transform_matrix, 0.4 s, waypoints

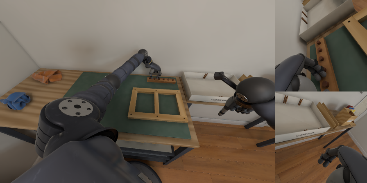R 569 -65 171, 0 0 -100, 94 -34 0, 57, tips 15 10 124, 24 82 125, 7 83 125, -10 41 66, -22 39 59. L 664 406 47, 0 0 -100, -77 64 0, 26, tips 15 -27 124, 24 -68 125, 6 -67 125, -10 -40 66, -21 -39 59. Base. Camera 107 56 561, 49 48 -73, 70 -71 0
right matrix: 0.342 0.940 -0.004 0.569 0.940 -0.342 -0.002 -0.065 -0.004 -0.003 -1.000 0.171; gripper: 0.057; thumb: 0.015 0.010 0.124; index: 0.024 0.082 0.125; middle: 0.007 0.083 0.125; ring: -0.010 0.041 0.066; little: -0.022 0.039 0.059
left matrix: -0.642 -0.767 0.005 0.664 -0.767 0.642 0.000 0.406 -0.004 -0.003 -1.000 0.047; gripper: 0.026; thumb: 0.015 -0.027 0.124; index: 0.024 -0.068 0.125; middle: 0.006 -0.067 0.125; ring: -0.010 -0.040 0.066; little: -0.021 -0.039 0.059
base: 0.000 0.000 0.000

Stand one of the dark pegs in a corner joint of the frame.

right matrix: 0.342 0.940 -0.004 0.569 0.940 -0.342 -0.002 -0.065 -0.004 -0.003 -1.000 0.170; index: 0.024 0.083 0.125; middle: 0.006 0.082 0.125; little: -0.021 0.039 0.058
left matrix: -0.648 -0.761 -0.005 0.663 -0.761 0.648 0.001 0.406 0.002 0.005 -1.000 0.043; gripper: 0.011; thumb: 0.016 -0.034 0.122; index: 0.023 -0.064 0.124; middle: 0.006 -0.063 0.124; ring: -0.010 -0.040 0.065
base: 0.001 0.000 0.000
